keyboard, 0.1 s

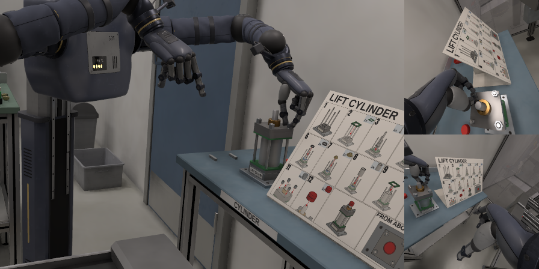R -31 173 1030, 15 97 21, 81 0 -59, 72, tips 15 -12 123, 15 106 124, 6 44 74, -10 40 66, -21 39 60. L 253 260 1167, -8 99 -10, -78 1 63, 0, tips 16 -37 124, 17 -58 125, 7 -46 63, -10 -43 56, -22 -42 51. Base. Camera 427, 2 26 97, 100 -9 0

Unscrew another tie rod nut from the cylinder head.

R> x1 L> r1 i1 e6 l1 x1 thumb 0 7 3 index -1 -7 3
